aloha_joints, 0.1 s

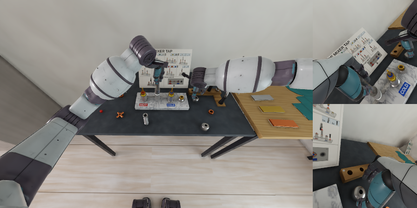R joints 118 47 -117 106 49 -82 121, 740 -292 851, 1 -1 -100, 63 -77 2, 60, tips 21 18 153, 34 98 154, 9 99 155. L joints 76 25 -46 112 37 -93 35, 723 0 993, 0 0 -100, -93 36 0, 9, tips 21 -41 153, 33 -70 155, 9 -70 154. Torso joints 457. Base. Head 1 52. Camera 204 1 1408, 62 1 -78, 2 -100 0
[1.326, 0.439, -0.802, 1.948, 0.645, -1.619, 0.611, 0.07, 0.021, -0.041, 0.153, 0.033, -0.070, 0.155, 0.009, -0.070, 0.154, 2.063, 0.825, -2.045, 1.856, 0.850, -1.436, 2.110, 0.50, 0.021, 0.018, 0.153, 0.034, 0.098, 0.154, 0.009, 0.099, 0.155, 0.457, 0.000, 0.000, 0.000, 0.017, 0.901]

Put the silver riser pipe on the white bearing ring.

[1.326, 0.439, -0.802, 1.947, 0.645, -1.620, 0.611, 0.00, 0.022, -0.051, 0.151, 0.033, -0.065, 0.153, 0.009, -0.067, 0.152, 2.062, 0.825, -2.045, 1.854, 0.850, -1.435, 2.109, 0.50, 0.021, 0.018, 0.153, 0.034, 0.098, 0.154, 0.009, 0.098, 0.155, 0.457, 0.000, 0.000, 0.000, 0.017, 0.901]
